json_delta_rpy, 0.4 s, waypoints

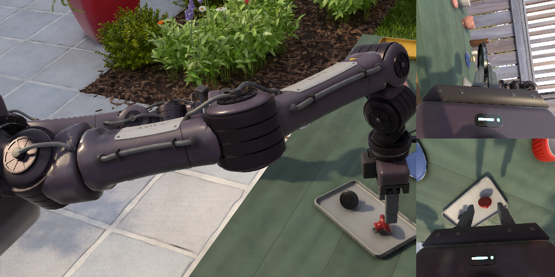R 453 -622 890, 1 -1 -100, -90 -44 0, 52. L 590 -329 949, 46 -89 2, -21 -9 97, 8. Camera -381 -838 1662, 67 47 -57, 49 -86 -13

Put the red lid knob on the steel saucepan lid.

{"right": {"position": {"x": -0.3, "y": 0.2, "z": -2.2}, "rotation": {"roll": -0.1, "pitch": -0.1, "yaw": 0.3}}, "left": {"position": {"x": -0.7, "y": 0.1, "z": 0.5}, "rotation": {"roll": -0.1, "pitch": -0.1, "yaw": 0.0}, "grip": 0.00}}
